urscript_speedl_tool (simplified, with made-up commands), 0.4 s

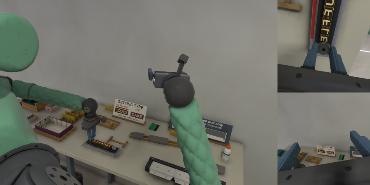R 114 267 747, -6 7 100, 100 5 5, 110. L -248 789 1022, 0 100 0, -47 0 -88, 26. Camera 859, 2 43 90, 100 -4 0

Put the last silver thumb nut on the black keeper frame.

right: speedl(in_tool([0.000, 0.000, 0.000, 0.00, 0.00, 0.00]), a=5)
right: rq_move(0)
left: speedl(in_tool([-0.030, -0.002, 0.008, 0.00, 0.00, 0.00]), a=5)
left: rq_move(255)
